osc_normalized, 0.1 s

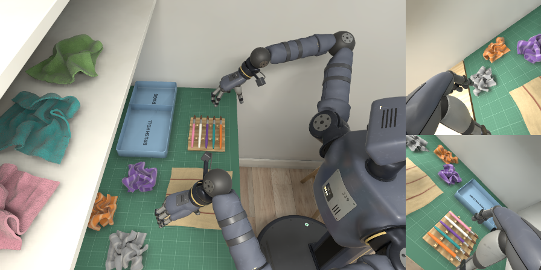R 372 -466 1017, 0 0 -100, 100 -1 0, 93, tips 15 -6 125, 24 100 126, 6 103 126, -10 40 65, -21 39 60. L 603 -15 1013, 0 0 -100, -100 6 0, 94, tips 15 5 125, 21 -102 125, 4 -104 125, -12 -104 122, -28 -102 103. Base. Camera 581 355 1840, -8 -62 -78, -99 12 0

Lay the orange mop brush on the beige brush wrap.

[0.006, -0.005, -0.036, 0.000, -0.001, -0.011, -0.71, 0.000, 0.000, 0.000, -0.001, -0.011, -0.001, 0.000, -0.019, -0.004, 0.000, 0.000, 0.000, 0.000, 0.000, 0.000, -0.028, 0.007, -0.025, 0.000, -0.001, -0.049, -0.99, -0.003, -0.013, 0.002, 0.000, 0.000, 0.000, 0.000, -0.008, 0.003, 0.000, 0.000, 0.000, 0.000, 0.000, 0.000, 0.000, 0.000, 0.000]
